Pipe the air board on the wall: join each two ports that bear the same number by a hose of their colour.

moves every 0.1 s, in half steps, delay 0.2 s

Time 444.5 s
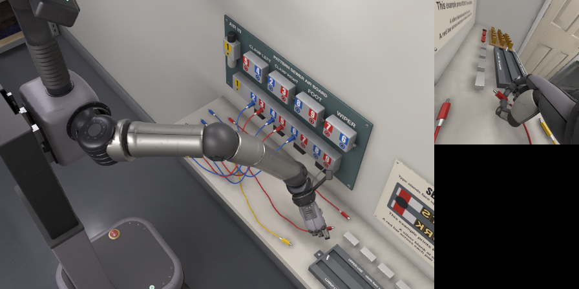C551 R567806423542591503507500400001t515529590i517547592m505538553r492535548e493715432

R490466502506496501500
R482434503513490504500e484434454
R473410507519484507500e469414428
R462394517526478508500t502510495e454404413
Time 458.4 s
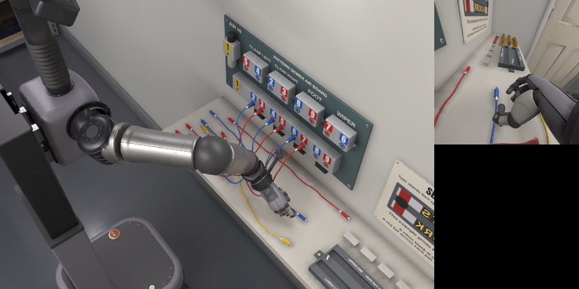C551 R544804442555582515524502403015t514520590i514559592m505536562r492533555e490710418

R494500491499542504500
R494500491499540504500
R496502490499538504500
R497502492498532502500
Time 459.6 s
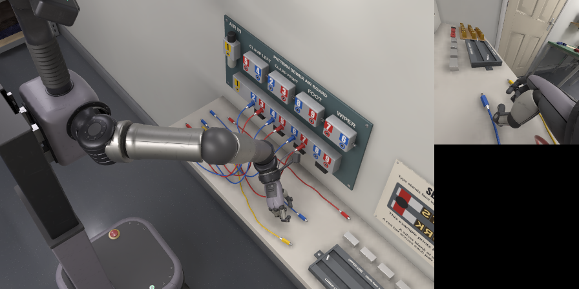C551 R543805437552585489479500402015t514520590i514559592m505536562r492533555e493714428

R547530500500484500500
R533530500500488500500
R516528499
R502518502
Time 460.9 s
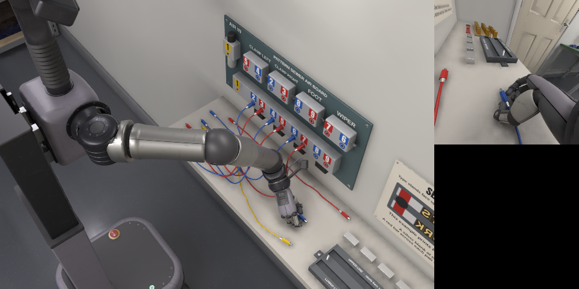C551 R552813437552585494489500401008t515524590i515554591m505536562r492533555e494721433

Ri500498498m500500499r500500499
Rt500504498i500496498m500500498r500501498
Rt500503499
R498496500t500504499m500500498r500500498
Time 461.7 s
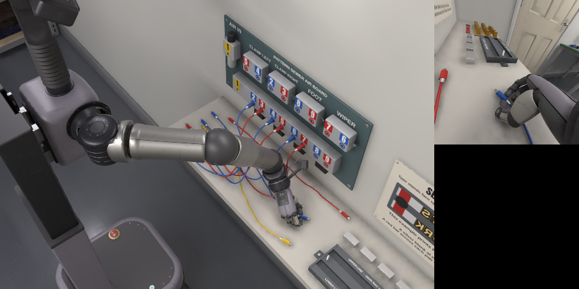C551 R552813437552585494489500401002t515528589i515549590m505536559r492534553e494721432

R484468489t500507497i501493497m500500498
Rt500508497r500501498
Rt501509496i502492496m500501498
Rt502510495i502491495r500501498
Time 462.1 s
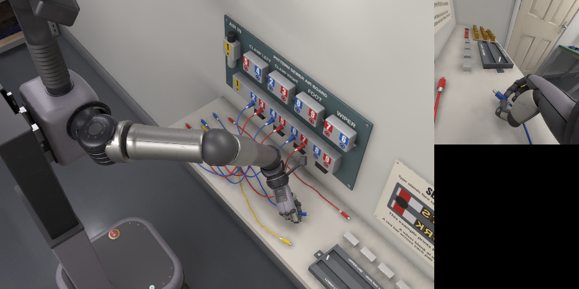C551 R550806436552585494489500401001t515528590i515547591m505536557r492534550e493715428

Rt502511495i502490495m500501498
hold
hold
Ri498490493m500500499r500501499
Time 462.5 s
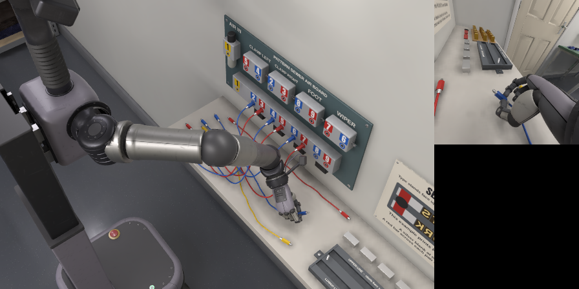C551 R550806435552585494489500401001t515529590i518547592m505537554r492535548e493715427

hold
hold
hold
hold
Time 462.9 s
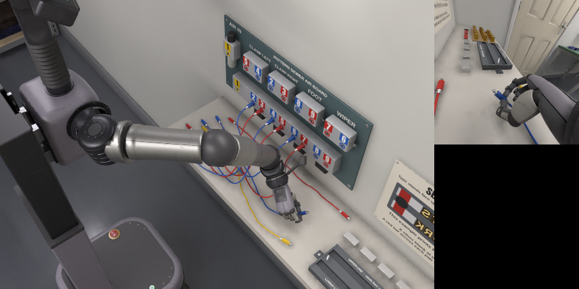C551 R550806435552585494489500401001t514529590i516547592m505538553r492536547e493715427

Rt502511494i502490495
R498494500502498500500
R498488500502496500500
R496474501504492501500
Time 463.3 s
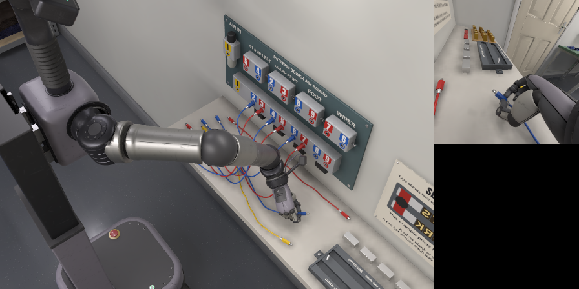C551 R550806435552585494489500401001t515529591i515547592m505538553r492536547e493715427

R496456501507484505500
R494440501509476506500
R492428501514470508500e466466411
R489424504516466509500
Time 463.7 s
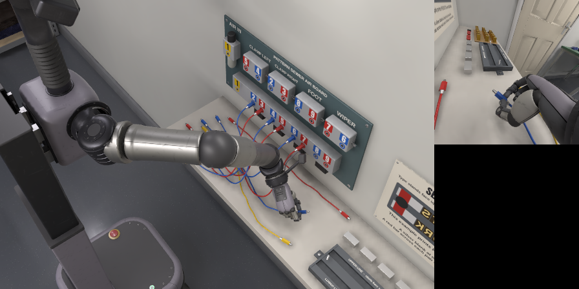C551 R550802436552586498493502400001t515529591i515547592m505538553r492536547e492712423

R487424508516464509500
R486426515516462509500
R487428521516462509500
R487434529516462509500
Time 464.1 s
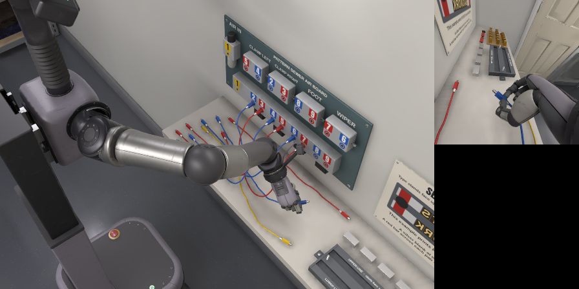C551 R548790436546588515512511401001t515529591i515547592m505538553r492536547e485707408

R487444539516464507500
R490456548514464508500
R498472557514464510500
R507488562514466510500
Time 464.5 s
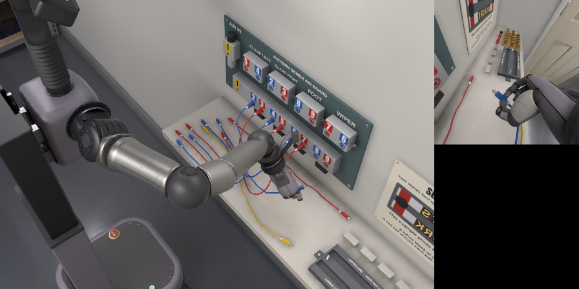C551 R546779441536587533533521408001t515529591i515547592m505538553r492536547e477710395

R519506562514468508500
R524514557511474506500
R522516545509482505500t503513493i503489492
R516512532t503515491i503487490
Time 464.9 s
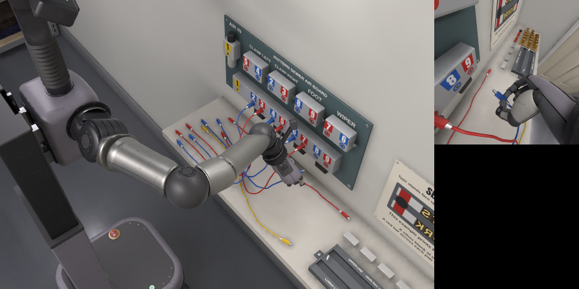C551 R546776451523586546549530418001t515529591i515547592m505538553r492536547e478708396

R509506517t503516490i504486489
R503502508t502512494i502490494m500500499r500500499
Rt502511494i502491494
hold
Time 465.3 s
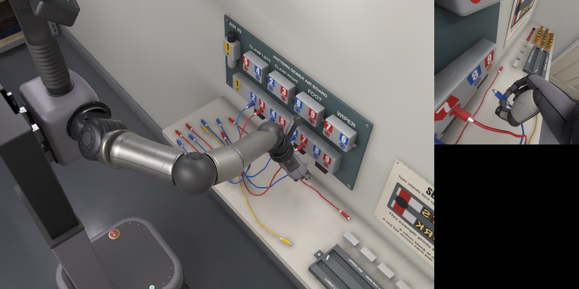C551 R550779458518585550555534424001t516529591i515546592m505538553r492536547e482705402

Ri501490494
hold
hold
hold
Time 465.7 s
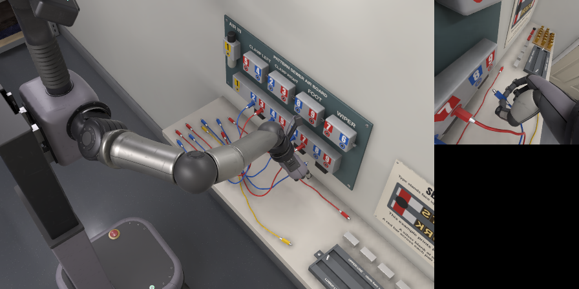C551 R550779458518584551555534424001t516529591i517547592m506538552r492536546e482705403

hold
hold
R507496507498492500500
R519494513498486502500
R530492521496480503500
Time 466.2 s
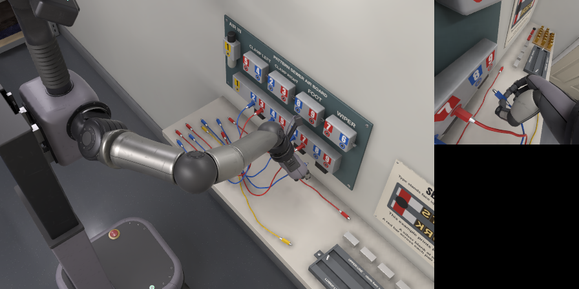C551 R550779458518584551555534424001t516529591i516546592m506538552r492536546e482705403

R533492525496480501500
R528492523491486495500
R519494517484492489500
R510494510476498480500
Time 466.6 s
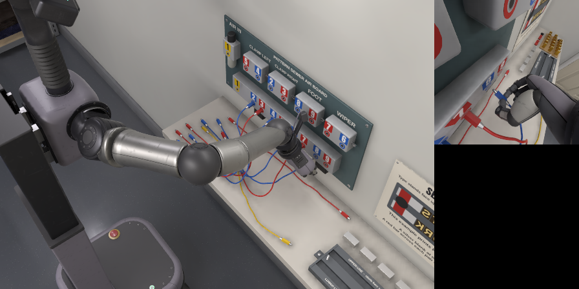C551 R555778461511586550563533430001t516529591i516546592m506538552r492536546e485703409

R504494510469500475500
R504494510466500469500t501514492i502488492m500500501
R504494511466500469500t502516491i503486491
R504494510473500472500t502518489i503484489
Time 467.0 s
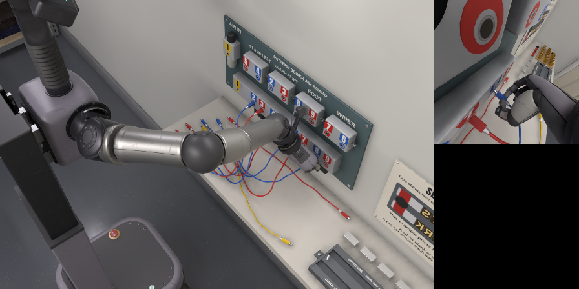C551 R556778462520590538566516427001t516529591i516547592m506538552r492536546e486700413

R502494510480500479500t503520487i503482486
R502494510t504522485i505481484
R504494510495500493500i505480483
R503494508
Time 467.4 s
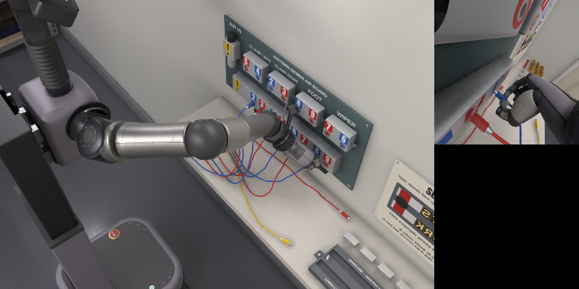C551 R557778462533591523567495426000t515529591i516547592m505538553r492536546e488698421

Rt504522484
hold
hold
R506494511509498503500t506527478i507476477
R507492515517498505500t506528477i507475476
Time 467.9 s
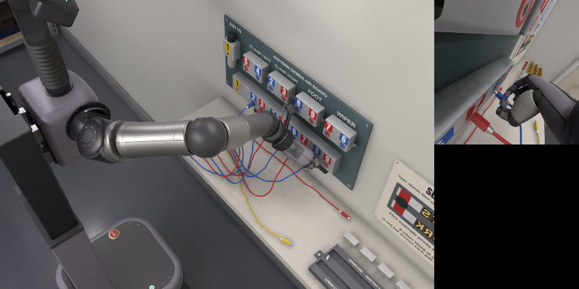C551 R557778462534591522567493426000t515530591i515547592m505538553r492536546e488697421

R509490517528500511500
R509488517533500516500i507475475
R509486517538500522500
R509484517538500522500
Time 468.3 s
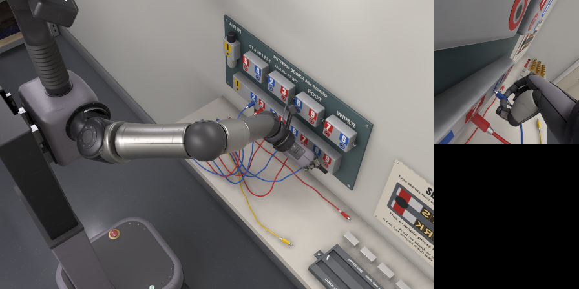C551 R557778462531590529567501425000t515530591i515547592m505538553r492536546e487698418

R509484517536500520500
R509484517529498515500
R510484521513498504500t505526476
R508484523498498490500
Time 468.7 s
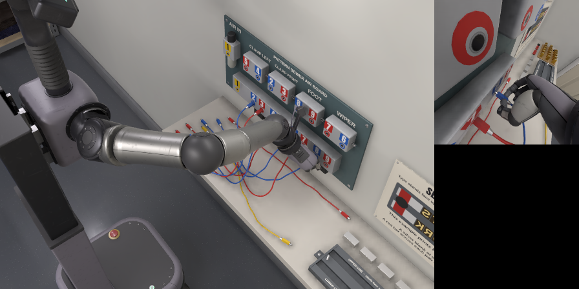C551 R557777463520586547564525427000t514531591i515548592m505538553r492536546e486701412

R506486525484500478500
R504488524475498474500t508524479i508472474
R504490524470498471500
R504490524468498469500
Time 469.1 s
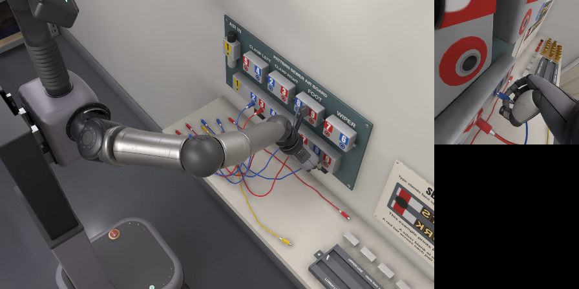C551 R558777464521585549564526428000t511534589i515551593m505538553r492536546e486701412

R505490526473498472500
R505490526477496476500
R504492524485496484500
hold
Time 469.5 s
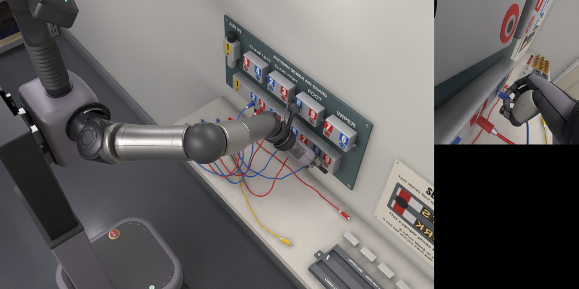C551 R558776464536588531566500425000t511535589i515552593m505538553r492536546e488697421

hold
hold
R502494510
R501498504t506517486i506474481
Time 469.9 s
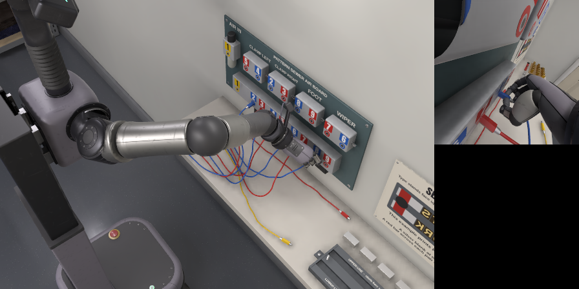C551 R558777465540588527566493425000t512535588i515552593m505538553r492536546e488697422

R500498502t502507496i502490495
R498498502t500499500i500501500
Rt500498500i500503500
R496498503t500497499i500504500e498506490
R494494499t500496500i500504500
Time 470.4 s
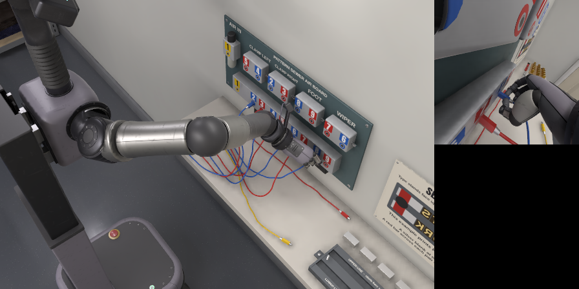C551 R558776464540588527567493426000t512534589i515552593m505538553r492536546e488697421

R488486492t501492501i499504499m500499504r500499504
R474472478t502493502i500501499m500499506r500498506
R459460463i500498499m500499506r500498506
R451456442502496500500m500500505r500499505
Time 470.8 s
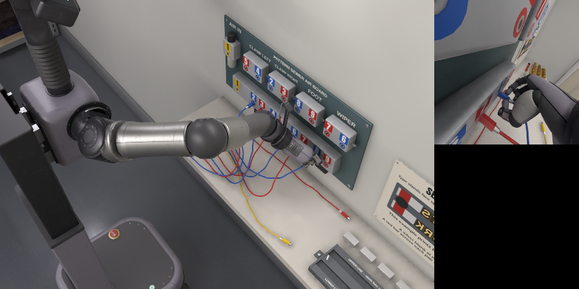C551 R558776464540588528567493426005t512530589i514557593m506537554r492536547e487698420

R451456427504492499500t501499500i500497499m500500504
R463468419506488499500t501500500r500500502e434524382
R483486416508486497500e440472433
R505502412508484497500r500500501e453420496
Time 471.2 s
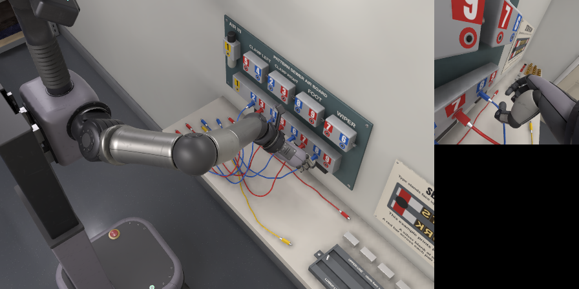C551 R551769455539587529568493427009t514525590i514555592m506536561r492534554e480697405

R529524412508484497500e479420528
R551548418510484498500e505470530
R565576444510482500500e534532518
R570594469510482500500e545582502
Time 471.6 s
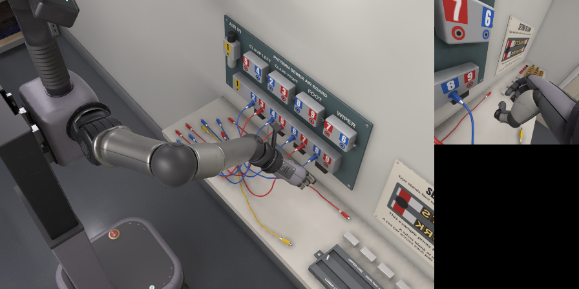C551 R550768441538585537575495434008t515525590i515554591m506536562r492534555e472689399

R564598497508482499500e543608492
R557596510508484497500e538614495
R550590518507486495500e537604512
R547590522508488497500e538590534
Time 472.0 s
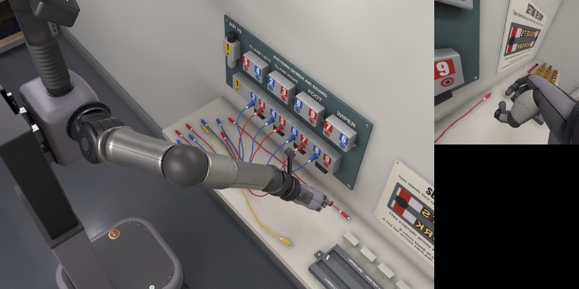C551 R563785435533582547582499443008t515525590i515554591m506536562r492534555e480703400

R541584527508490497500e539576550
R531570527e530566543
R520548523e520550531
R508526513e509530515
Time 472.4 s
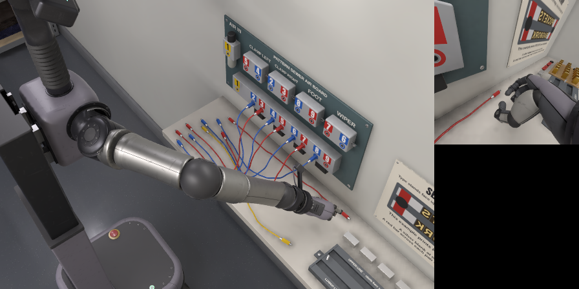C551 R570798438531580552586500449008t515525590i515554591m506536562r492534555e485714405

Re503512508
R498500502
R498498502500498500500
hold
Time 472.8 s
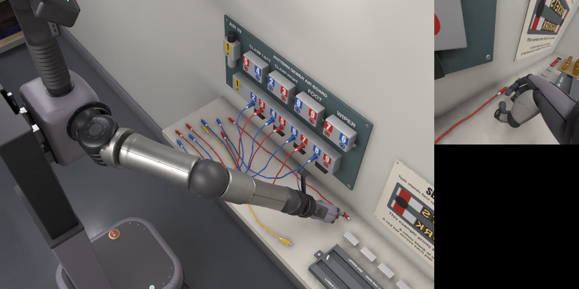C551 R573805441531579553587500450008t515525590i515554591m506536562r492534555e487720409

hold
R505500505t500502500i500498500
R512504512t500504500i501495500
R522508521
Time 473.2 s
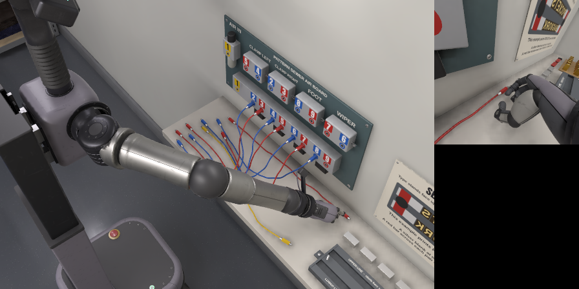C551 R573805441530579553587500451008t515525590i515554591m506536562r492534555e488720409

R529512525t500503500i501495500
R531514527i500495500
R531516527i500495500
R524518522t500503500i500495500
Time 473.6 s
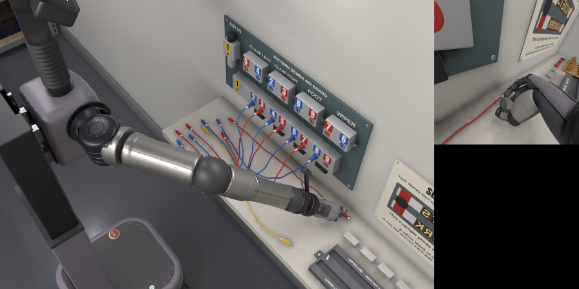C551 R576806443530579553587500451002t515528590i516549592m506536562r492534555e489723414

R517520517t500503500i501496500
R508520511t500504500
R501518504t500504500
R493512495t500504500
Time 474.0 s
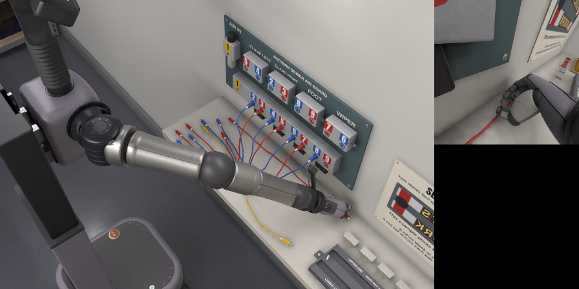C551 R581810447530579553587500451000t515531591i516544592m506536562r492534555e491728421

R484506489t500502500
R471506475t500502498i500496498m500500499r500500499
R460504467t501507496i501492495m500500498r500500498
R448504458t503517488i504483486m500500497
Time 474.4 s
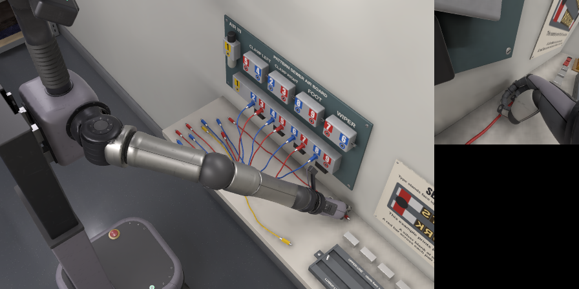C551 R581812447530579553587500451000t515534591i516543592m505536562r492534555e491731421

R443502455t505525478i506477476m500500497r500500498
R441502455t506527475i507476473r500500498
R443500455i507476474m500500497r500500498
R443498455r500500498
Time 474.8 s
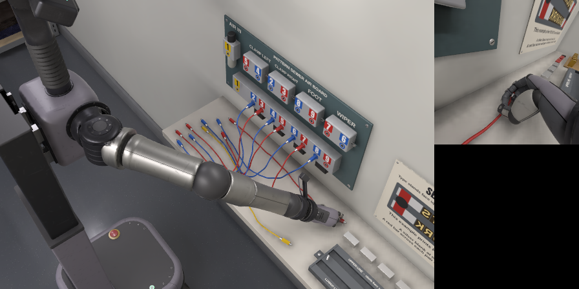C551 R574812441531579553587500450000t515535590i516541591m505537559r492534553e488728412

R443498455t506526476r500500498
R448494460t504519484i505482483m500500501r500500499
R458488467t502503495i501499495m500500502r500500503
R472472479t500490501i498512500r500500505
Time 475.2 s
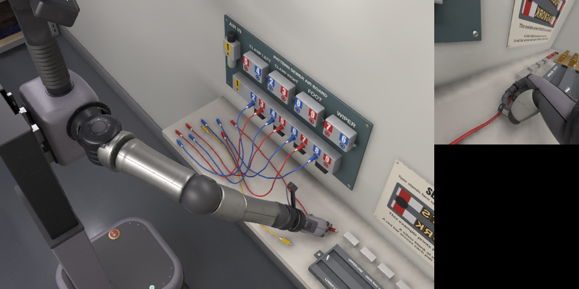C551 R565812433530579553587500450000t514535590i516542591m505537557r492534551e482726401

R484460489t500488501i498514501m500500502
R494458499m500500504
R496464503m500499503
R498478502t500498500m500500503
